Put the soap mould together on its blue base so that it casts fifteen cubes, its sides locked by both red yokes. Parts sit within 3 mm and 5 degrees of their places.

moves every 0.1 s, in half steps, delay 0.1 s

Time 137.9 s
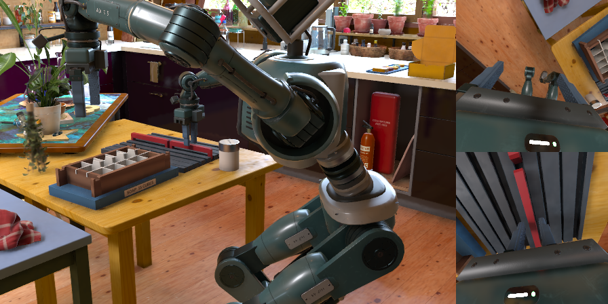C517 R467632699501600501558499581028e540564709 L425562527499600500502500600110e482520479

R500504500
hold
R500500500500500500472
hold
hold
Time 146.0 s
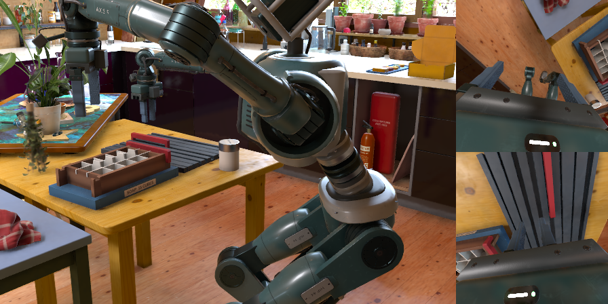C517 R430613710501600500559499581029e504564703 L425562527499600500502500600110e482519479

R488516572
R492522546
R494520522
R498512508
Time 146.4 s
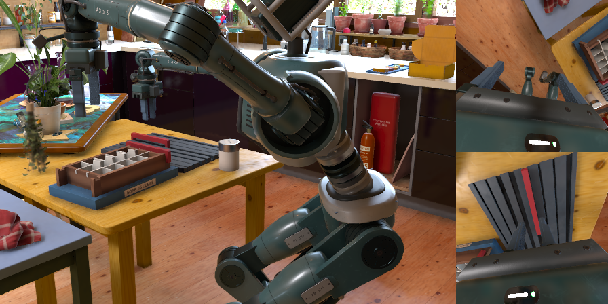C517 R428616725501600500558499581029e498565700 L425562527499600500502500600110e482520479

R498504499502500501500
hold
R500500500
hold
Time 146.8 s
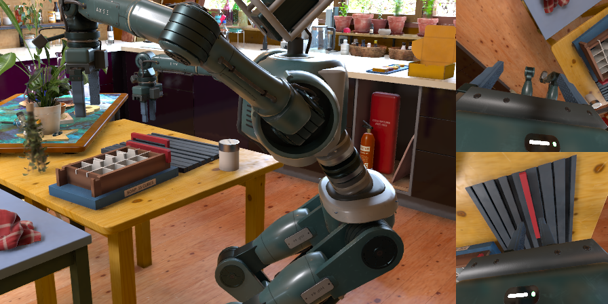C517 R428617726501600501559499581029e498565700 L425562527499600500502500600110e482520479

R500502500
R500508500
R501518498
R501536498
R500552500
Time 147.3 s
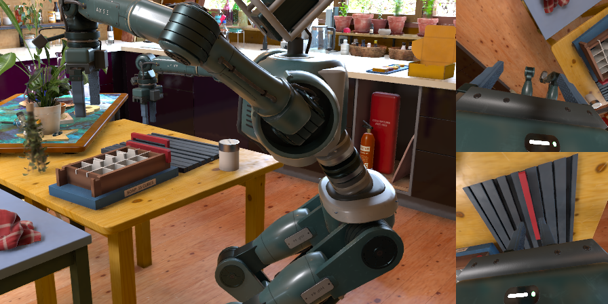C517 R428620726501600501558499581029e498566700 L425562527499600500502500600110e482520479

R500556500
R498550499
R498536499
R500524500
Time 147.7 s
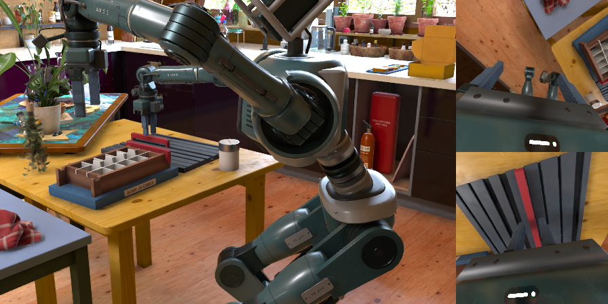C517 R428631726501600501558499581029e498569700 L425562527499600500502500600110e482520479

hold
R500504500
hold
R499500502500500500471
hold
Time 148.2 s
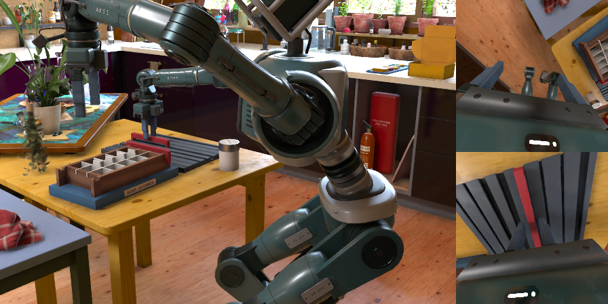C517 R428633726501600501558499581029e497570699 L425562527499600500502500600110e482520479

hold
hold
hold
hold
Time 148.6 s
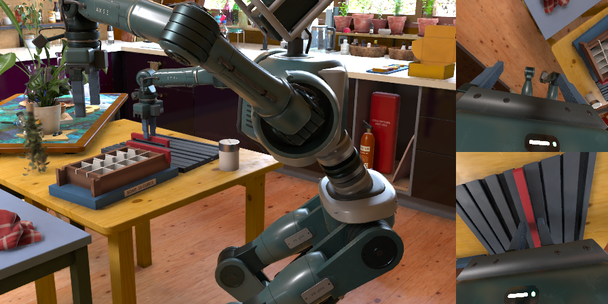C517 R428633726501600501558499581020e497570699 L425562527499600500502500600110e482520479

hold
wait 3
R500496500
R500490500
R501476498
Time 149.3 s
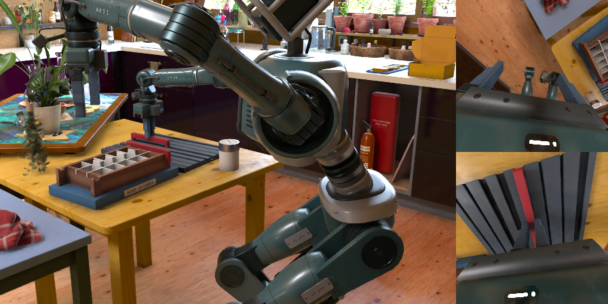C517 R428633726501600501558499581013e497570699 L425562527499600500502500600110e482520479

R501462498
R498438492
R495422481
R490416457
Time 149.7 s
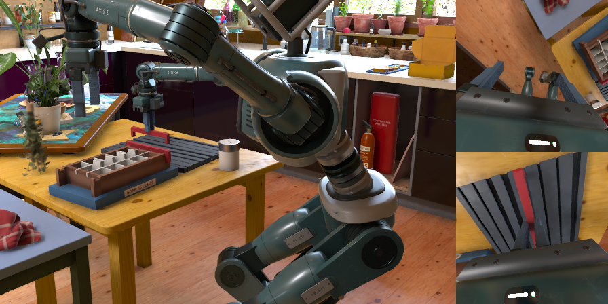C517 R428625726501600501558499581013e498568700 L425562527499600500502500600110e482520479

R485420434
R478438414
R473456399e486482492 Le502500501
R473476392
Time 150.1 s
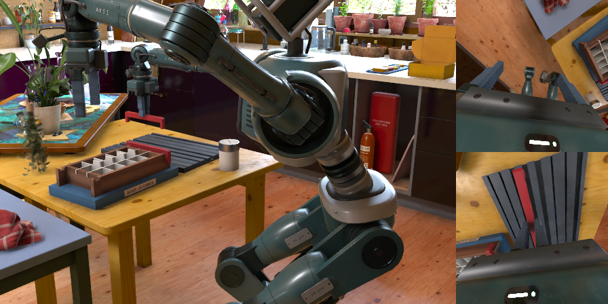C517 R424609713501600501559498581013e498563700 L425562527499600500502500600110e482520479

R474486390
R472496389
R472500389
R470500388
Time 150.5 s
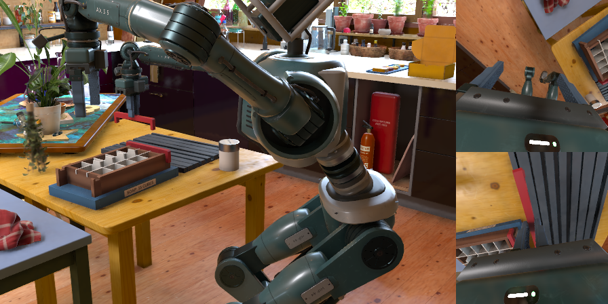C517 R419605691501600501559498581013e493562697 L425562527499600500502500600110e482519479

R472500389
R472500389
R472500389
R470500388
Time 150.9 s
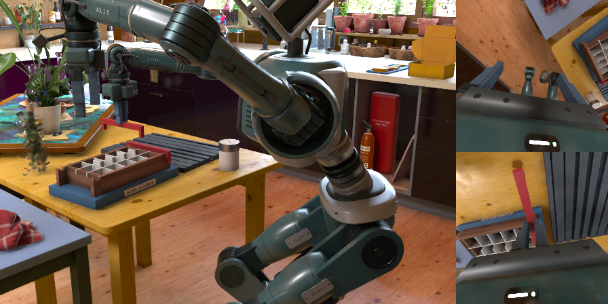C517 R413605668501600501559499581013e484562690 L425562527499600500502500600110e482519479

R472500389e449492445
R472500389e452490442
R472498389 Le498504499
R471500391
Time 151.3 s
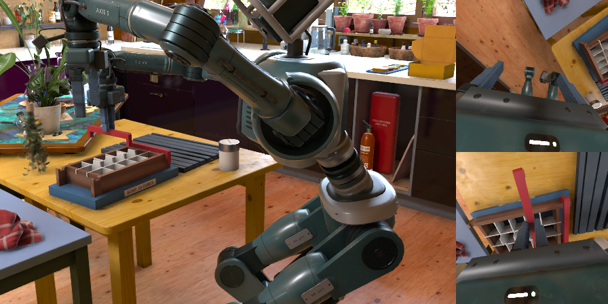C517 R407606644501600501559499581013e473561679 L425562527500600500502500600110e482520479

R471502391
R472498389
R472500389
R473504394
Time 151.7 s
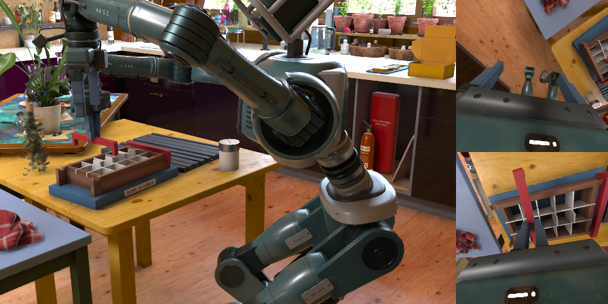C517 R401606621501600501559499581013e463561662 L425562527499600500502500600110e482520479

R476506403
R482514427
R489522452
R494522478
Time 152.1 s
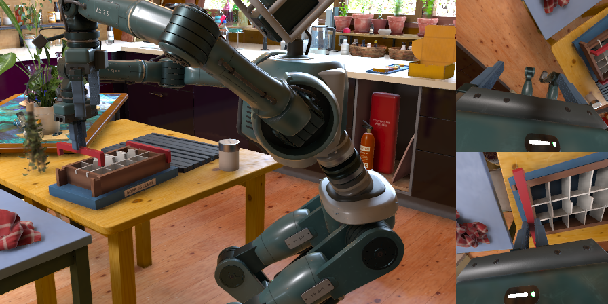C517 R396608600501600501559499581013e457561642 L425562527499600500502500600110e482520479

R497514494
R500508500
hold
R500502500
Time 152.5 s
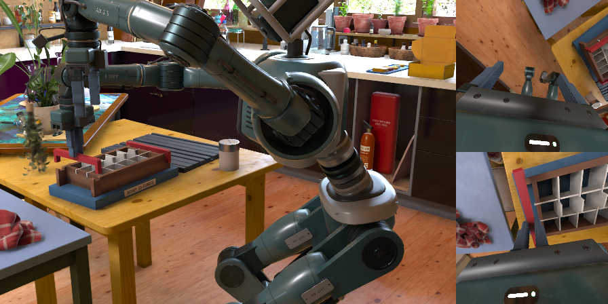C517 R396611599500600501559499581013e457562641 L425562527499600500502500600110e482520479

R499502502
hold
R500500500
hold
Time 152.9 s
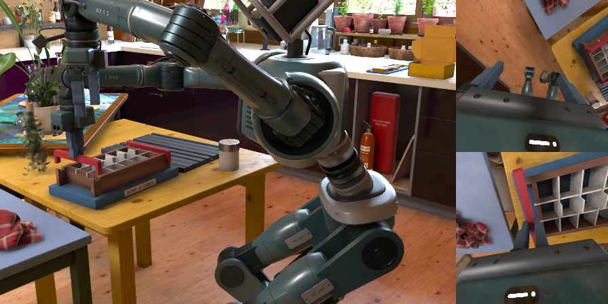C517 R396611599500600501559499581013e457562641 L425562527499600500502500600110e482520479

hold
R500506500
R499514502499502502500
R499520502
R500518500
R501516498
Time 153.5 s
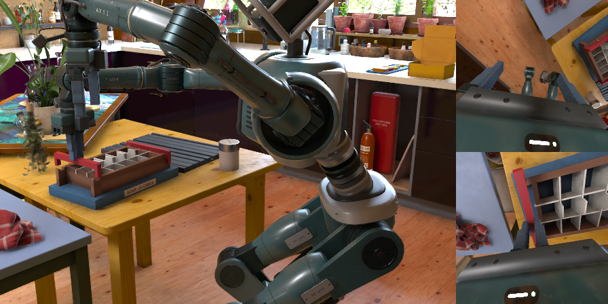C517 R396613599499600500559500581013e457564642 L425562527499600500502500600110e482520479

R500516500
R500516500
R499518502
R500520500
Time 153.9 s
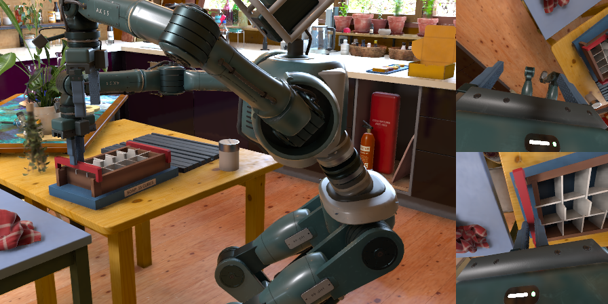C517 R396616599500600500559500581013e457565642 L425562527499600500502500600110e482520479

R498518499
R500516500
R500514500
hold
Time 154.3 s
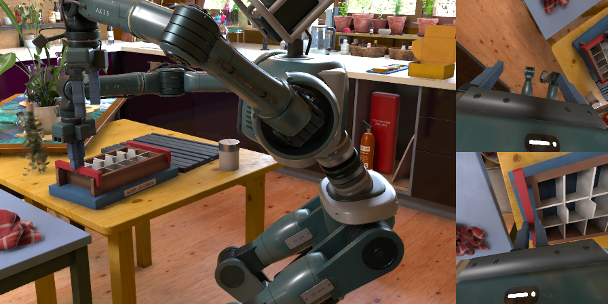C517 R396619599500600500559500581013e457567642 L425562527499600500502500600110e482520479

hold
R500510500
R500514500
hold
hold
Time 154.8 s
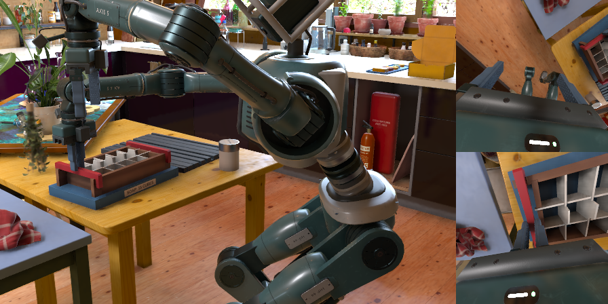C517 R396621599499600500559500581013e457567642 L425562527499600500502500600110e482520479

hold
R499506502
R499510502
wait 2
R499506502
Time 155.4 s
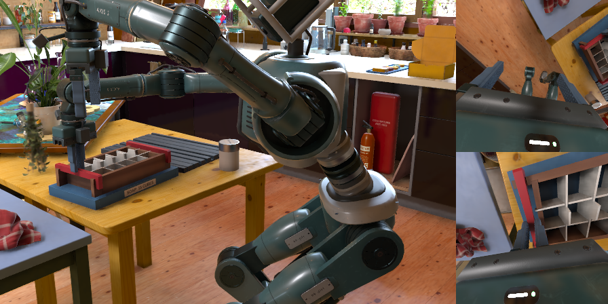C517 R396621599499600500559500581013e457568642 L425562527499600500502500600110e482520479

R499502502500500500516
hold
R500500500
hold
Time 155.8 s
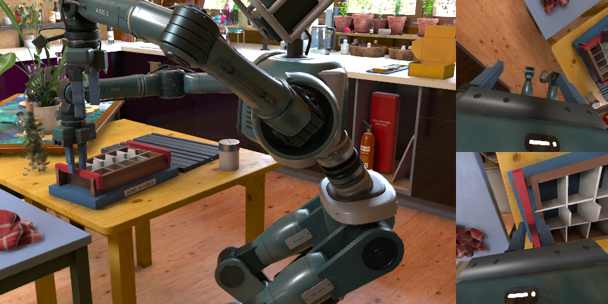C517 R396622599500600500559500581029e457568642 L425562527499600500502500600110e482520479

hold
hold
R500496500
R500490500500500500521
R500476500
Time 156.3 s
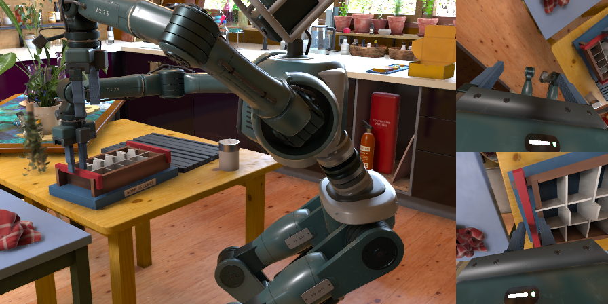C517 R396621599499600500559500581029e457568642 L425562527499600500502500600110e482520479

R502460501
R504440500
R510424499
R519418495
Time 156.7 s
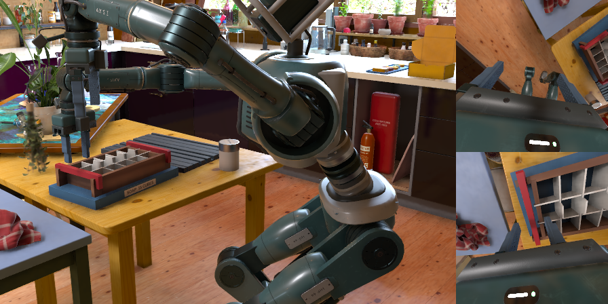C517 R396611599499600500559500581050e457564643 L425562527499600500502500600110e482520479

R528422495
R528436495
R523454497
R515474497
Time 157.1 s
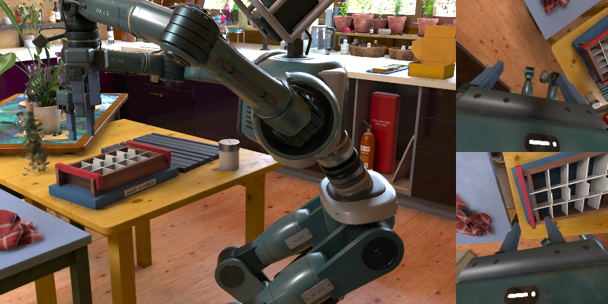C517 R401596598499600500559501581050e458556645 L425562527499600500502500600110e482520479

R507488500
R503496499
hold
hold
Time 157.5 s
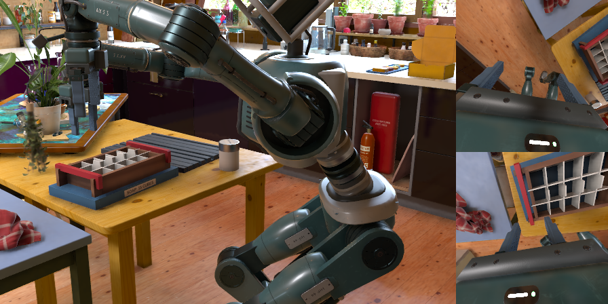C517 R403594598499600500559500581050e459555646 L425562527499600500502500600110e482520479

hold
hold
hold
hold
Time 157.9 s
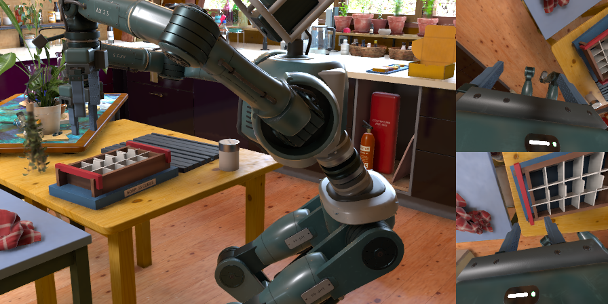C517 R403594598499600500559500581050e459555646 L425562527499600500502500600110e482520479

hold
hold
hold
hold
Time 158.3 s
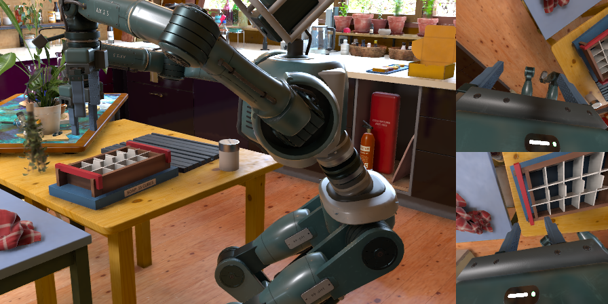C517 R403594598499600500559500581050e459555646 L425562527499600500502500600110e482520479

done
